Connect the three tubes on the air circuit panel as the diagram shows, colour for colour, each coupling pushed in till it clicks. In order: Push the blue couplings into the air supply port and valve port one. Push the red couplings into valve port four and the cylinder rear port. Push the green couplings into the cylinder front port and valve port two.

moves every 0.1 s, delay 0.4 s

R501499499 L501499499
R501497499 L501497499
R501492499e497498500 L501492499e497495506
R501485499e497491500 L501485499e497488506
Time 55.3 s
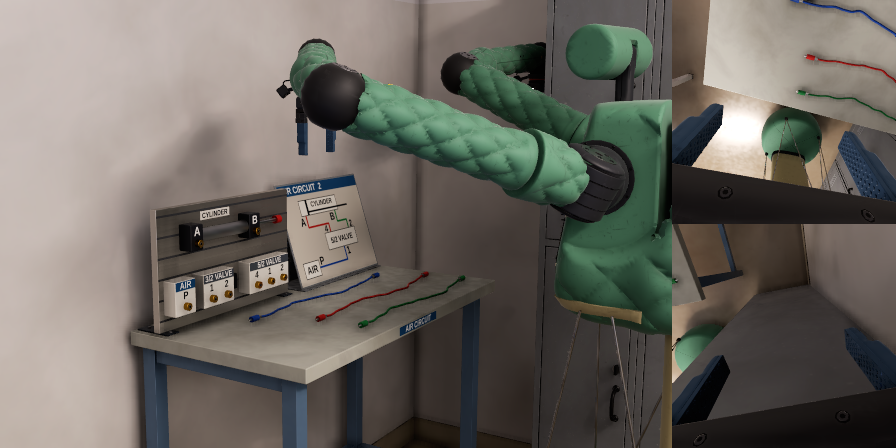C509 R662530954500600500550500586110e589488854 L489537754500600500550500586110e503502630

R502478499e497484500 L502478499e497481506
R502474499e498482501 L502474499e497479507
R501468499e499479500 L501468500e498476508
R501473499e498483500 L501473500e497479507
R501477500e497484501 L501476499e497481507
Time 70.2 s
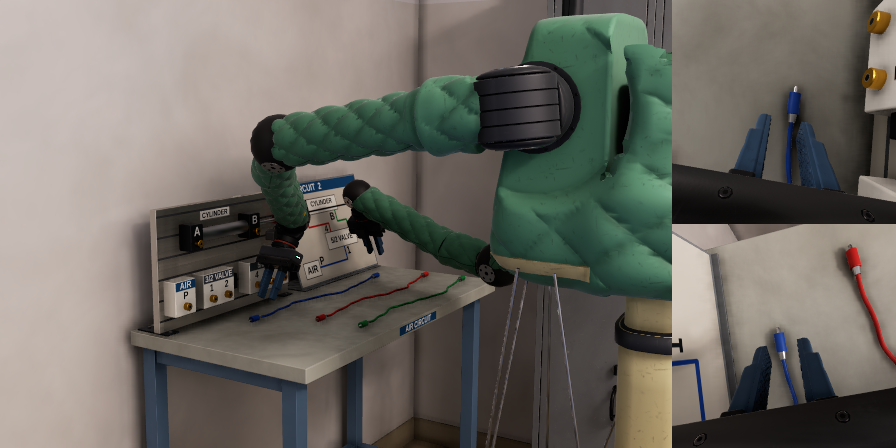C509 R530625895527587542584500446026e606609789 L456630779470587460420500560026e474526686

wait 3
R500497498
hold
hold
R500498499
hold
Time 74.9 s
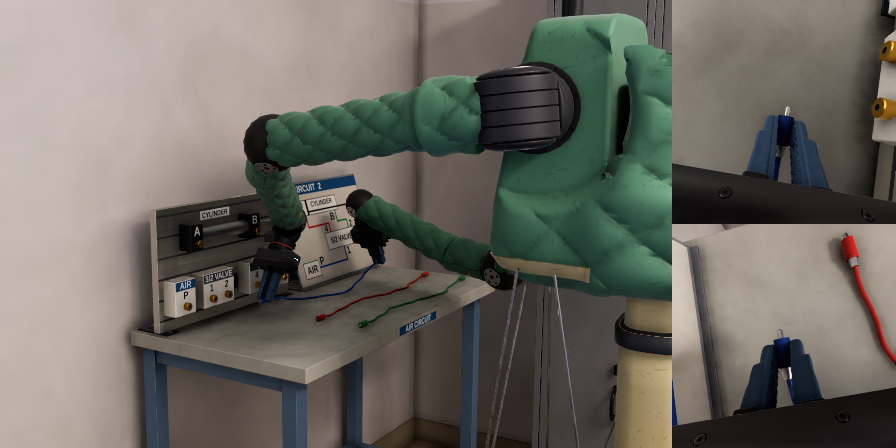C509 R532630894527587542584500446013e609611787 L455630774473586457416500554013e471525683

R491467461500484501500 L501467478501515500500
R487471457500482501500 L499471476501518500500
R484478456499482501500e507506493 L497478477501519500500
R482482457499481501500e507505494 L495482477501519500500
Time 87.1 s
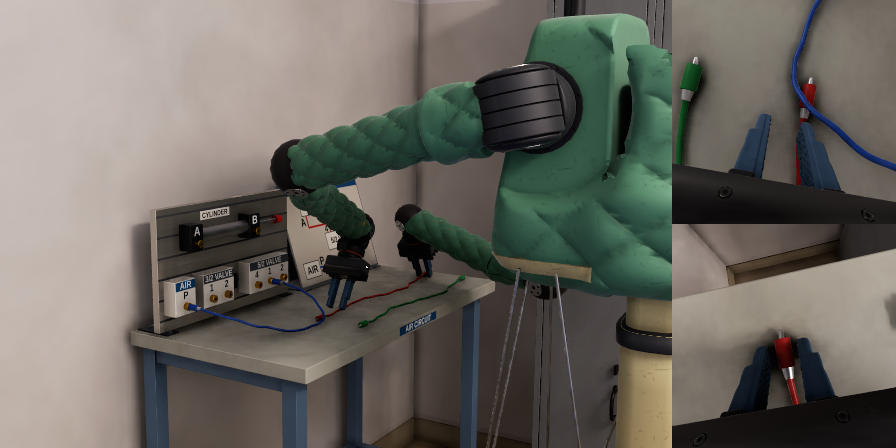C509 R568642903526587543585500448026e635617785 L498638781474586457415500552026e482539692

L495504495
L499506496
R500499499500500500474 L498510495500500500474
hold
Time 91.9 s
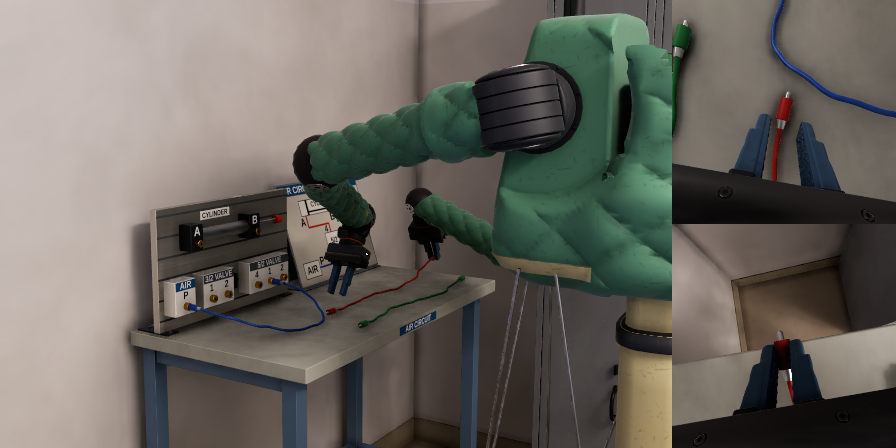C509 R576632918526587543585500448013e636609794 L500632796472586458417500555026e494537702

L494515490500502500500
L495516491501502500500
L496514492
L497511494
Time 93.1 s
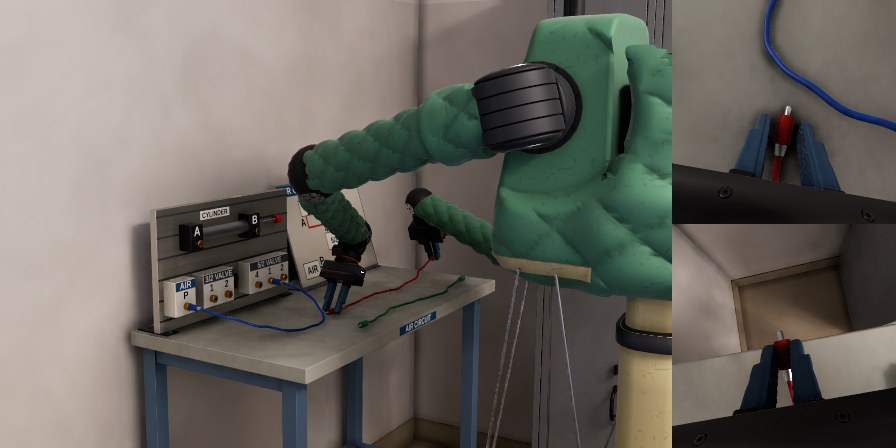C509 R576632918526587543585500448013e636609794 L496642792471587460419500558026e491542699

hold
hold
L501495499
L502490500
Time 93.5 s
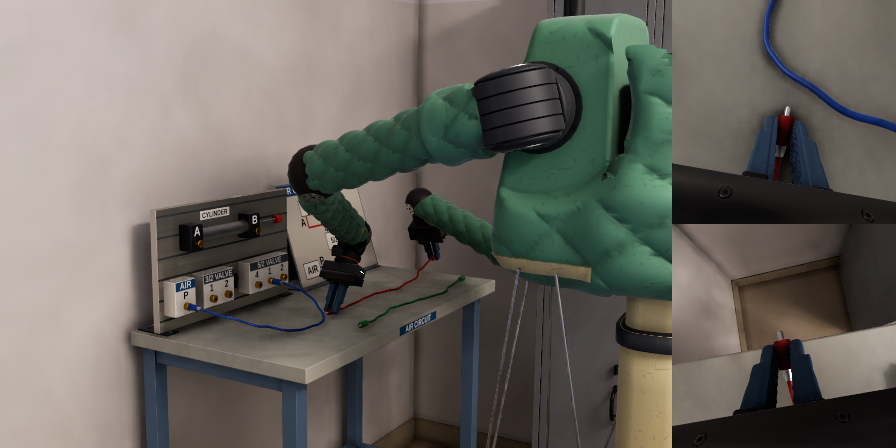C509 R576632918526587543585500448013e636609794 L496643791471587460419500558013e491542699

L503482502
L504474504
L505472505
L504477503
L503486501
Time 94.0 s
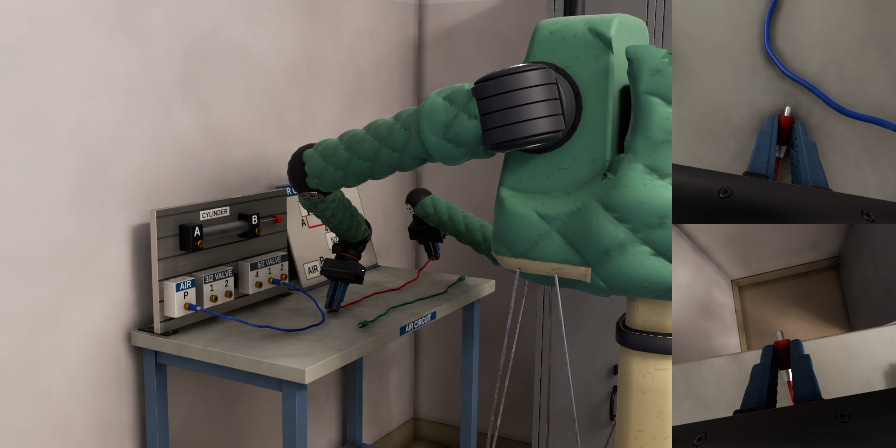C509 R576632918526587543585500448013e636609794 L497639792471587460419500558013e491540699

L501493500
hold
hold
hold
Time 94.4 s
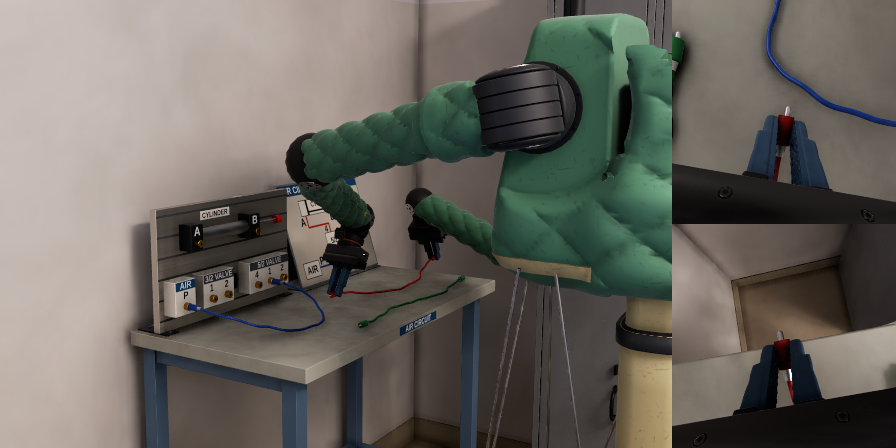C509 R576632918526587543585500448013e636609794 L498631794471587460419500558013e490536700

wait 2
R497491494 L498491497
R493483489500499500500 L495484495500502500500
R485474480500495500500 L491475491501505500500
R479471473500491501500e498500500 L488471487501508500500
R474471465500488501500 L484470485501511500500
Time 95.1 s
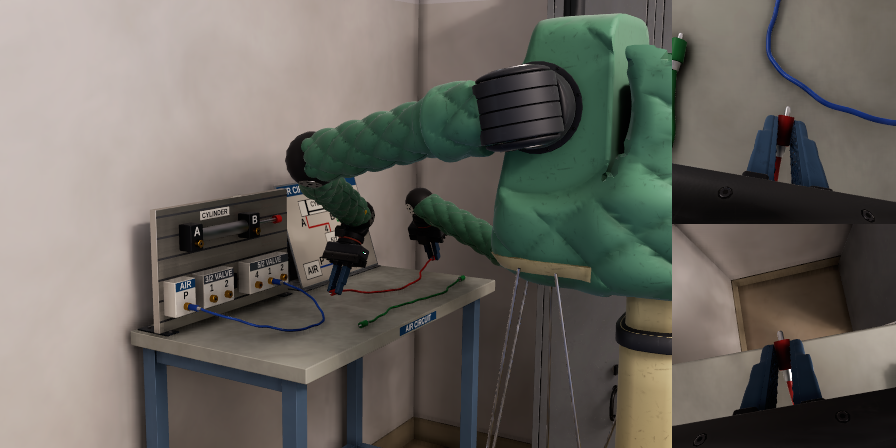C509 R576632918526587543585500448013e636609794 L498631794471587460419500558013e490535700

R472473461499487501500 L482472484500513500500
R469478457499486501500 L481475483500514500500
R468481457499486501500 L481477482501514500500
R468485456499486501500e496506493 L481480482501514500500
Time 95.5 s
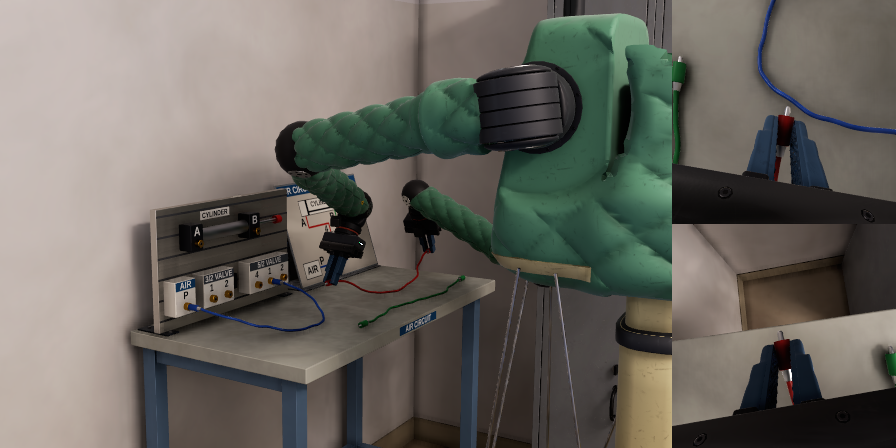C509 R569622909521587545590501456013e638611792 L494621791468587463424499565013e481525694

R467486454499485501500 L480481481501515500500
R467488453500485501500 L480483481500515500500
R466490454500485501500 L480484481501514500500
R466492454499485501500 L480485481501514500500
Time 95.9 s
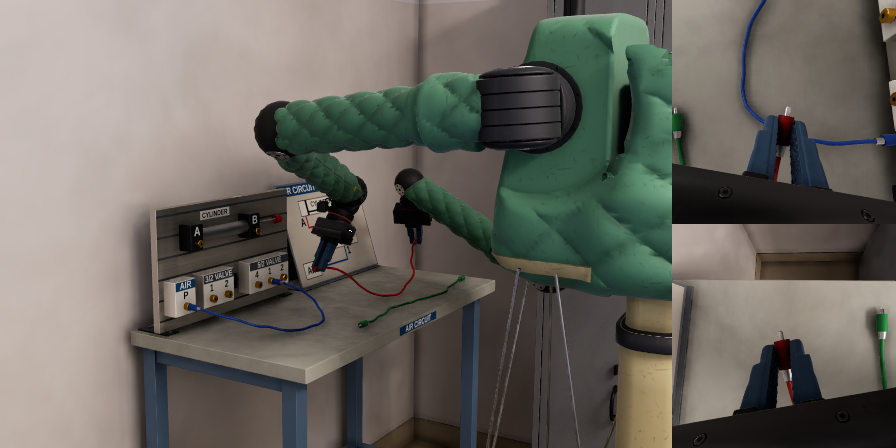C509 R557614892511587548597502474013e638614787 L486611784461587471438498579013e472515685

R466493454499485501500 L481487481501514500500
R465495453499485501500e490505493 L480487482501515500500
R466496454500485501500 L480488482501515500500
R466497454500485501500 L480488482501515500500
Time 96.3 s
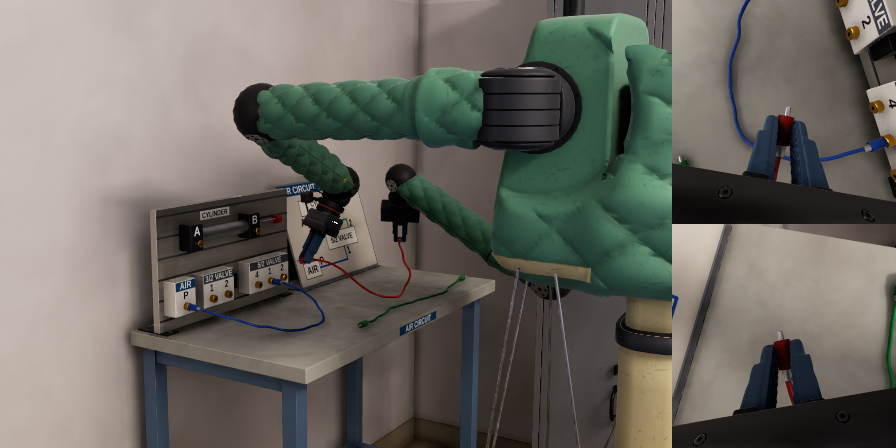C509 R544610875501587549600503493013e637617784 L478605778456587480454497589013e465509677

R464497453499485501500 L480489482501515500500
R465498455499485501500 L480491482501514500500
R463500454499485501500 L479491482501514500500
R464501454500485501500e483503494 L480491483501515500500
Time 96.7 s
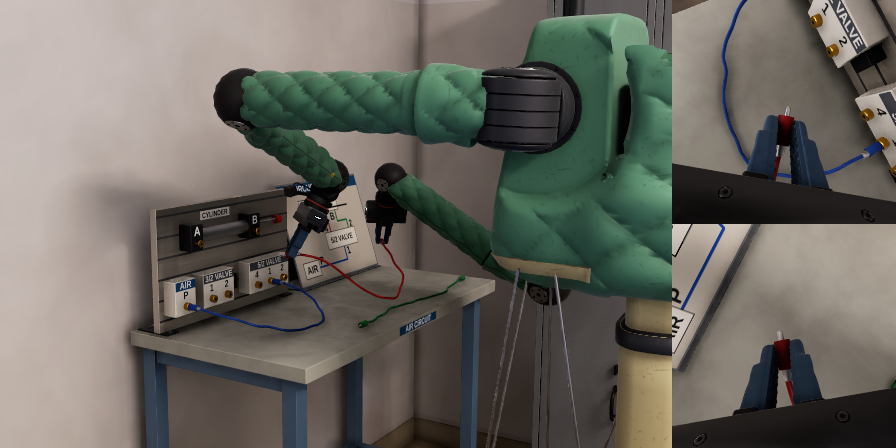C509 R530608857490588547599504514013e635620780 L470601771453588491474496597013e458502665

R463501455500485501500e483502495 L480491483501515500500
R463503456499484501500 L480492483501515500500
R462505455499484501500 L478492483501515500500
R462506457500485501500 L479493484501515500500
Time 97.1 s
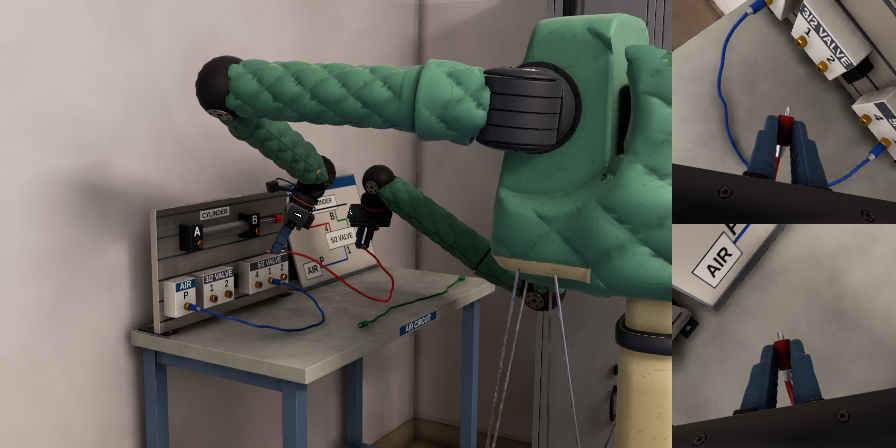C509 R513609835478588543593505538013e628623775 L460597763452588504498495600013e451496648

R461508458500485501500 L478493485501515500500
R459510460499484502500 L478494486501515500500
R458511462499484502500 L477494487501515500500
R456514465499485501500 L477494488501515500500
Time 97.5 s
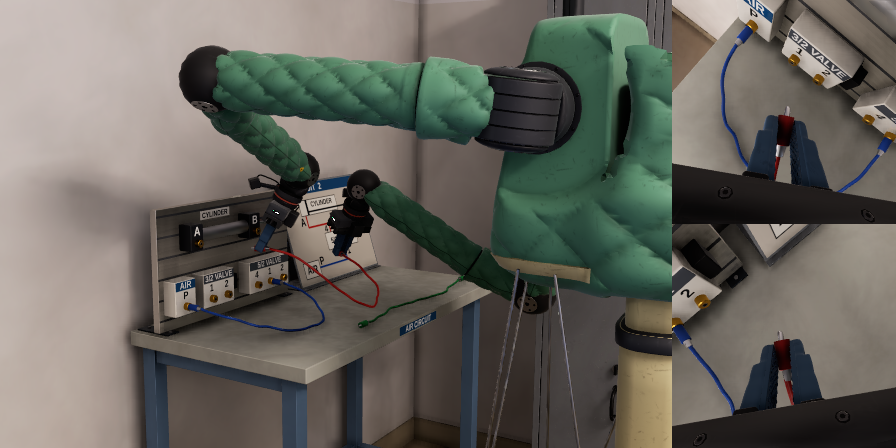C509 R499610820469588537583506555013e623624773 L453595757454587514517494598013e447493638

R456517470500486501500 L477495490501514500500
R458520479500488501500 L477496494501512500500
R462521488500491501500 L479497498501509500500
R470519496 L485498501
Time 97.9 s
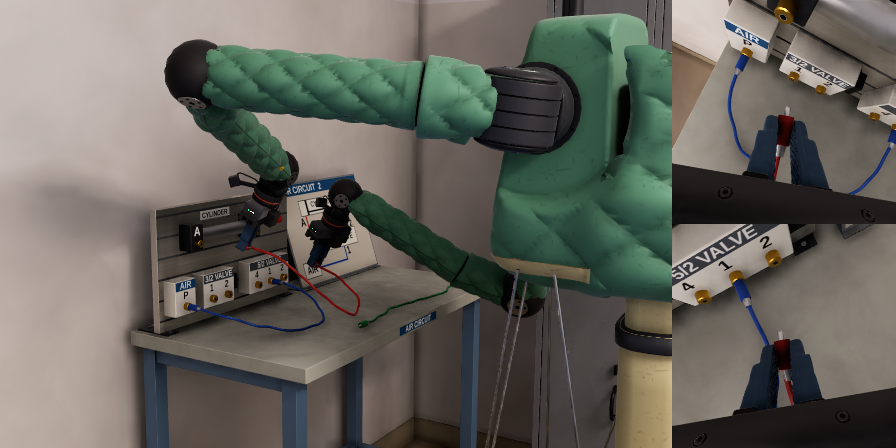C509 R480616801460587528567508574013e612624768 L442592751458587526540492591013e444491622

R481513502 L491498502
R492507503 L496498502
hold
R501498500
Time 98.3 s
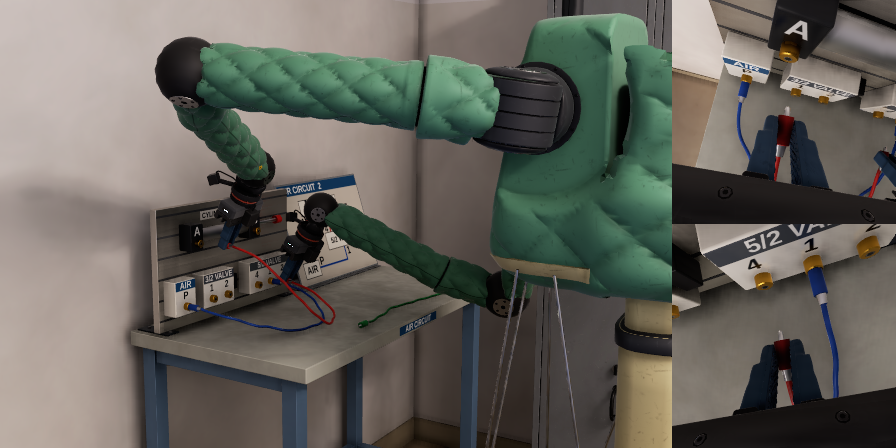C509 R464624794456587522556508583013e605624767 L433591749463587532553492584013e443491616

hold
hold
hold
R501499500
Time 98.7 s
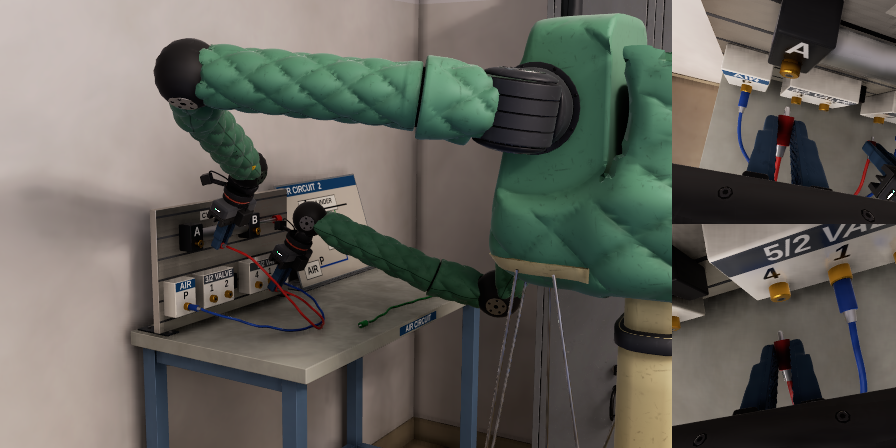C509 R459628795455587521555508583013e602623766 L430591750463587533554491584013e443492616

R501499501 L501499500
hold
R501498500
R501498499500499500500
hold
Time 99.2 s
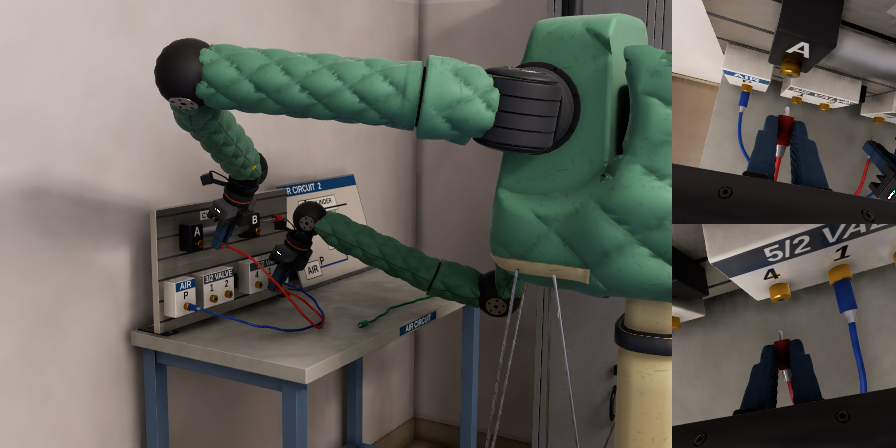C509 R459628795455587521555508583013e602623766 L430591750463587533554491584013e443492616

hold
hold
hold
hold
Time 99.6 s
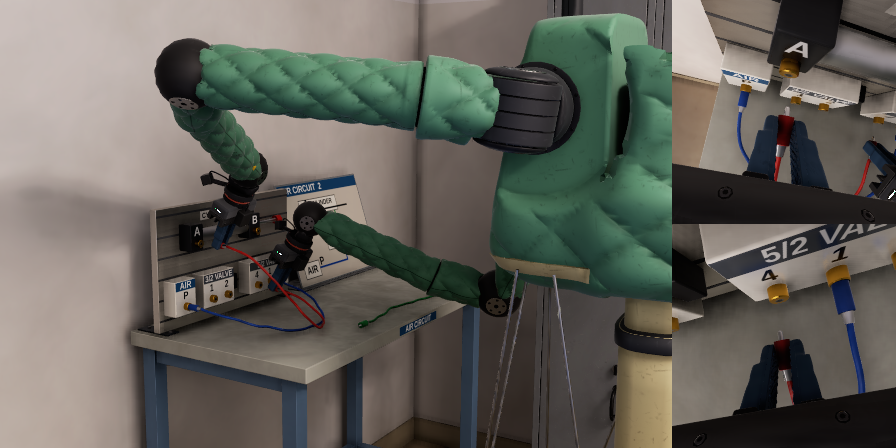C509 R459628795455587521554508584013e602623766 L431591750463587533554491584013e443492616

R498498506 L494498500500501500500
R494497511 L487498501
R491497512 L485498504
R490498508 L488499506
R491499506 L491498506
R492498505500500501500 L493498504
R493497505 L494497504
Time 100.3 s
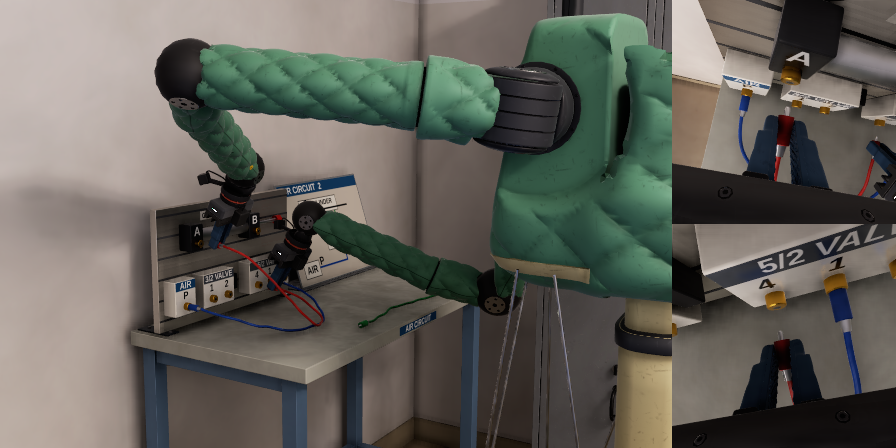C509 R457627798455587520554508584013e599621767 L427591751463587533555491583013e443492617

R493498506 L492498505e502503514
R492498506 L491498506e502502514
R491498507 L490498506e501506511
hold
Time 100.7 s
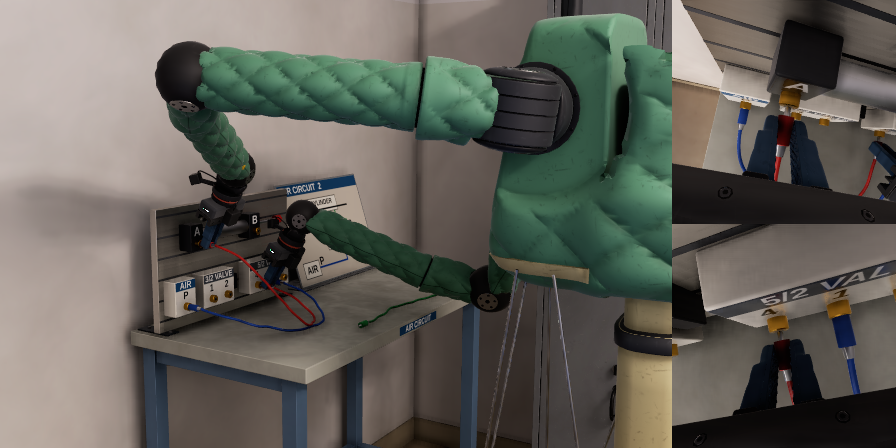C509 R454628800455587520554509584013e597620768 L423591753464587533555491583013e443493618

hold
R497498503 L497498501
R499498501 L499498500
R500498501
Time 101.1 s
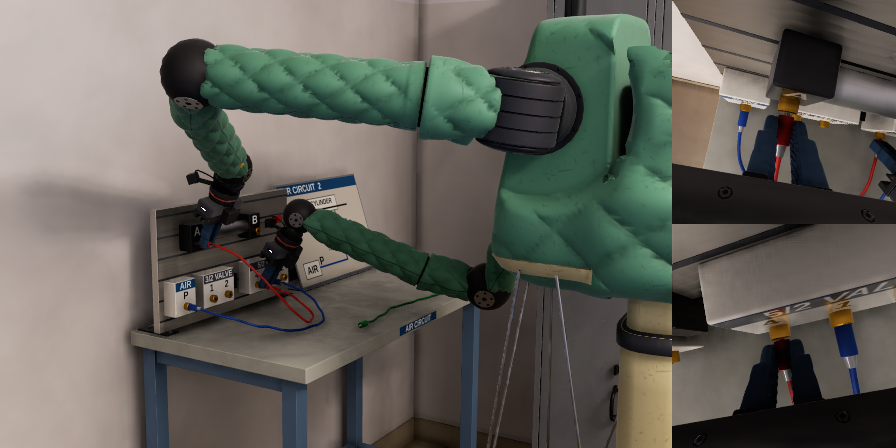C509 R452628802456587519554509584014e594619768 L422591754464588532555492583013e443492620

hold
hold
R501498499500500500500 L502498499500500500500
hold
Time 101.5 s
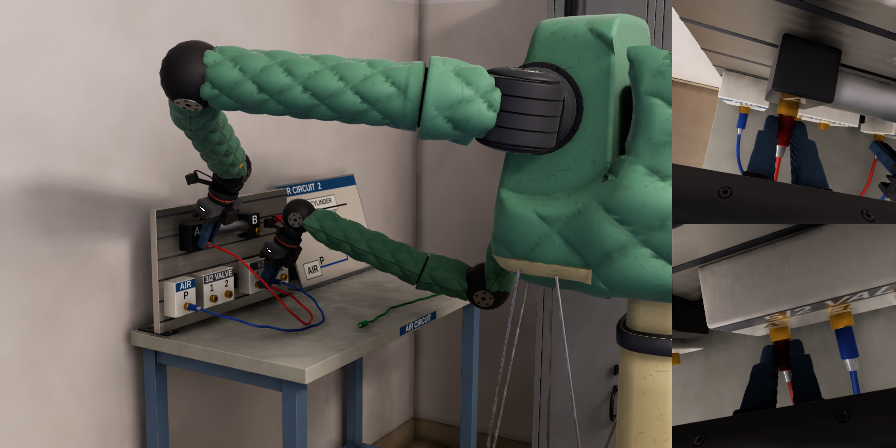C509 R452628802456587519554509584013e594619768 L422591754464587533555491583013e443493620

hold
hold
R502497499
hold
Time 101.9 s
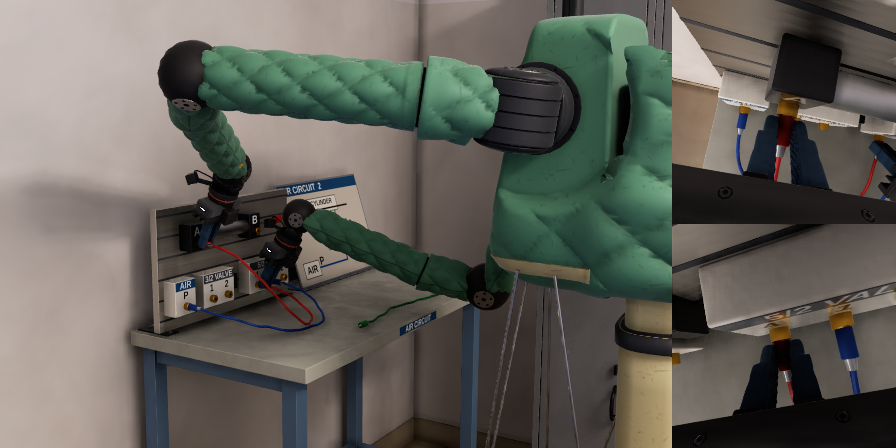C509 R452628802456587519554509584013e595619768 L422591754464587532554491583013e443492620

hold
hold
R502497499500500500513 L502497498500500500513
hold
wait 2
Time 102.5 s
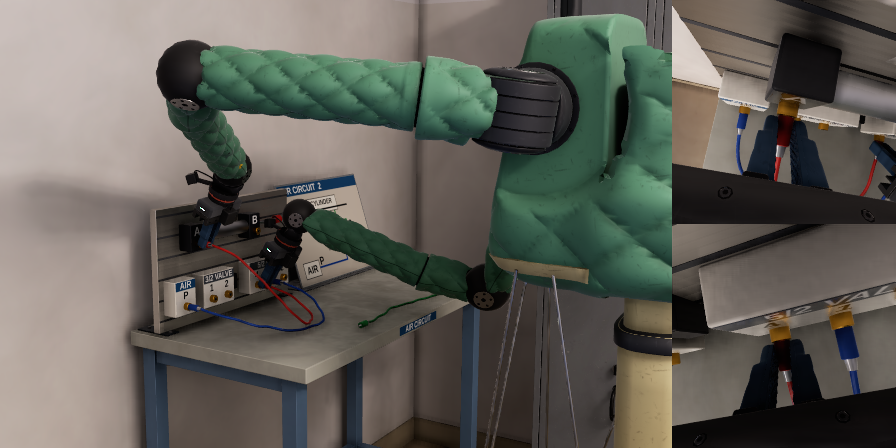C509 R452628802455587520554509584013e595619768 L422591754464587533554491583013e443492619

R501498499
R504493500500501501500 L502496499500499501500
R510486502501503501500 L505491498500497501500
R523478506501508500500 L514488496500492501500
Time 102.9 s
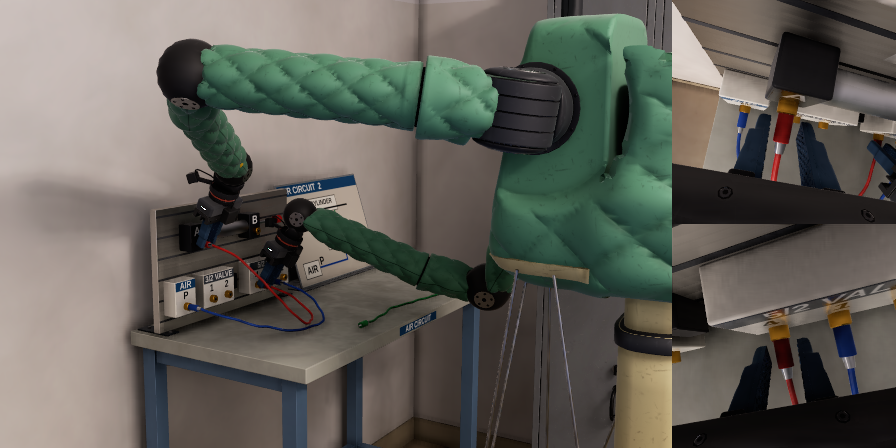C509 R453627802455587520554509584026e595619768 L422591754464587533555491583026e443492619

R535475510501513499500 L522489495500487500500
R544478516500516499500 L529493497499484500500
R548482522500518499500 L531498500498482500500
R551487526500519498500 L534503502498481500500
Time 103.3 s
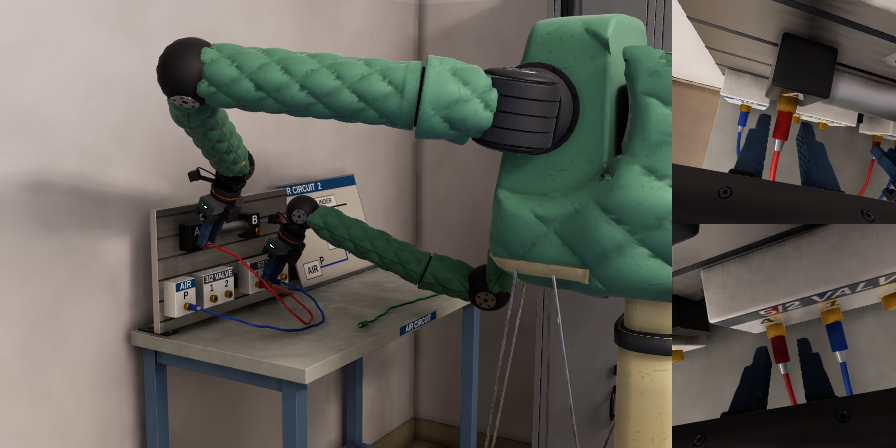C509 R457622803456587523558509581026e598620769 L424589753462587531550492586026e443490619

R550490528500518498500 L534505502499482500500
R549493528501517498500 L533507502499483500500
R549494528501517499500 L533508502499483500500
R550496528501518499500 L535510503499482500500e509511535
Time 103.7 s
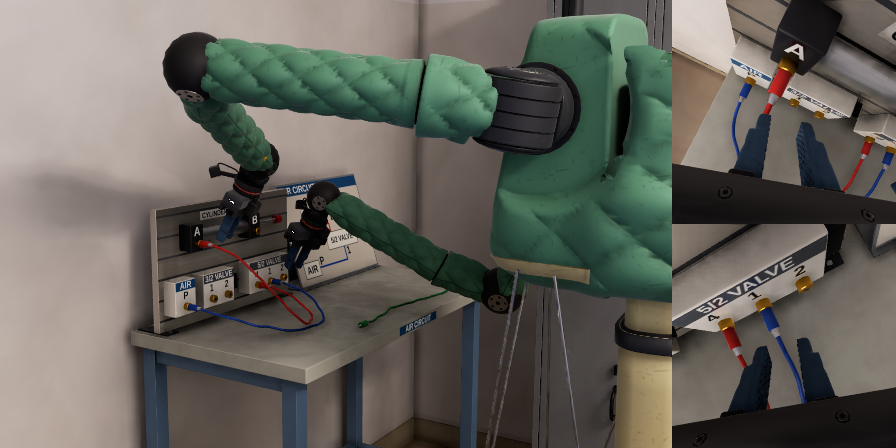C509 R473615810462587531574508567026e604622769 L435588753456587520530493595026e445489625

R549497529501517498500 L535511503499483500500e510511535
R550498530501517498500 L535512503499483500500
R549499530501517498500 L534513503499483500500
R548500529500516499500e519499505 L534513504499483500500
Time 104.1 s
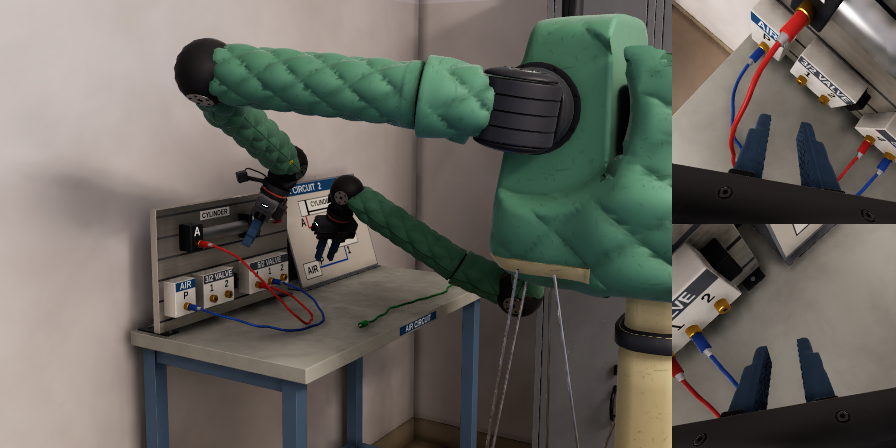C509 R493613822472588540588507547026e615624770 L448591754452588508506494600026e447491636

R548501529500516499500 L534514504498484500500
R549502530501517499500 L535515504498484500500
R548503530501517498500 L535516504499484500500
R548503530501516498500 L534516504500484500500
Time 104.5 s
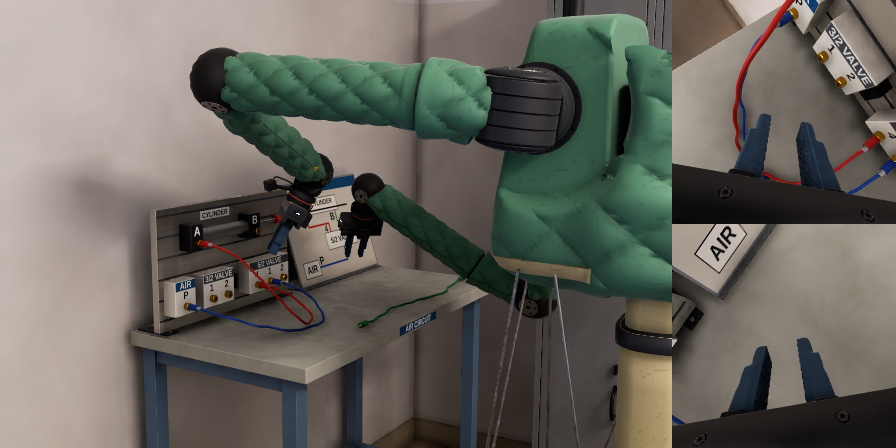C509 R516613836486588546598505522026e628625771 L464597757452588493478496598026e452496652

R547504529501515499500e516498504 L534516504499484500500
R547505529501515499500e516497504 L535517504499485500500
R548507530500515499500e515497504 L535518505499485500500
R547507529500515499500 L534518505499485500500
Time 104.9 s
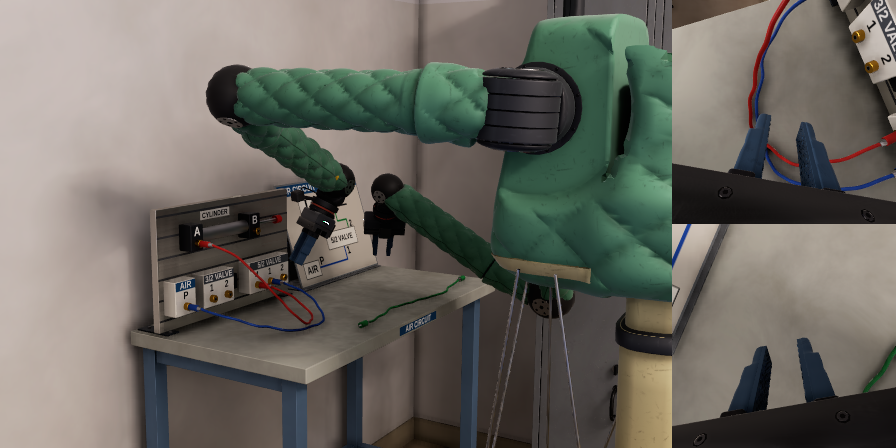C509 R534615848497588548600503501026e634625771 L477604759455587482459497591026e456502661

R547508528501515498500 L535519505499485500500
R547509528501515498500 L535519505500485500500
R546510528501514499500 L534520505500485500500
R546512528501514499500e511496505 L534521505499486500500
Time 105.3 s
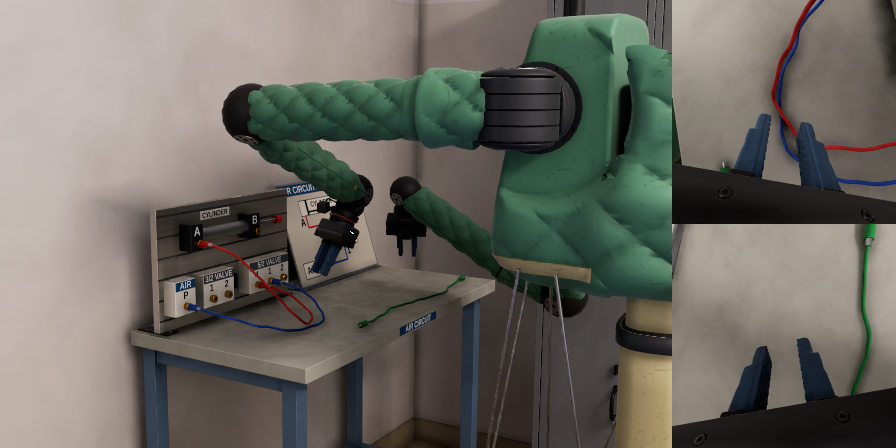C509 R553618860508588548598502480026e643625772 L491611761460587472440499580026e462510671

R545513527501513499500 L533522505499487500500
R542514525501511499500 L531522505500490500500
R537515522500508499500 L528521504500492500500
R527512515 L521517502
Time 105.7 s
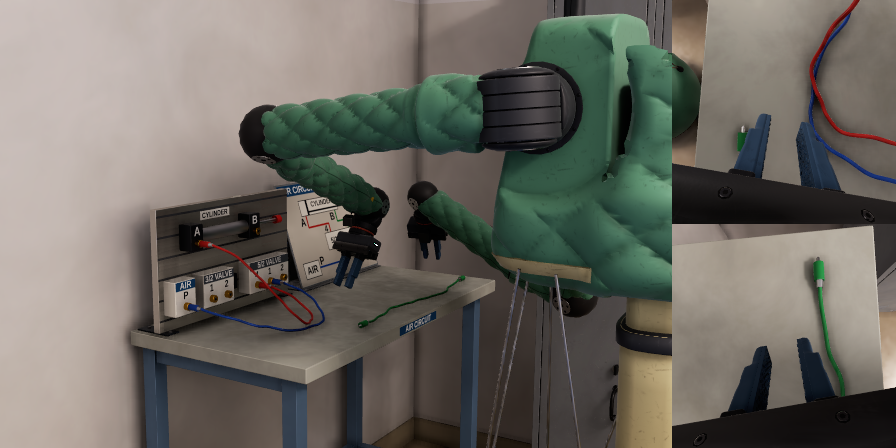C509 R574624874520587545591500458026e651624772 L507621764468587462423500563026e470524682

R517508509 L513511501
R508504503 L505504499
hold
L500499499
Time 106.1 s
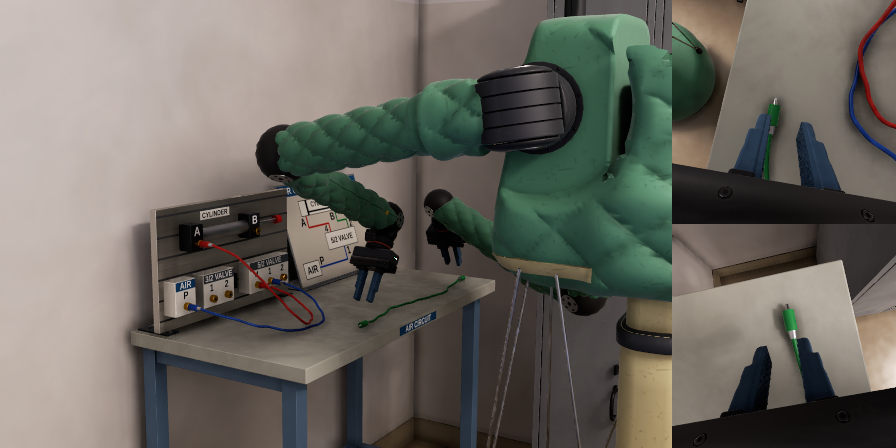C509 R589630883527587542585499447026e654624772 L517629767472586457416500554026e476531687

L501499499
hold
hold
R500497498 L500498498
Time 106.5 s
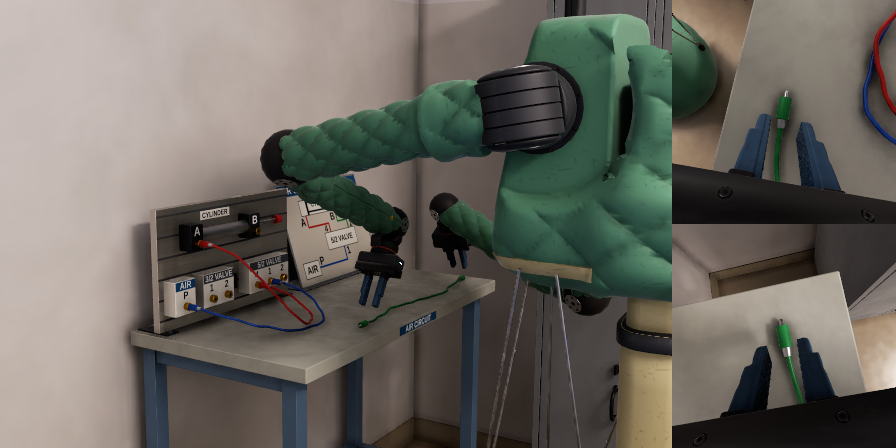C509 R592632885527587542585499447026e657624772 L519632767473586457416500554026e478534688

hold
L500498498
hold
hold
R501501500 L499501497
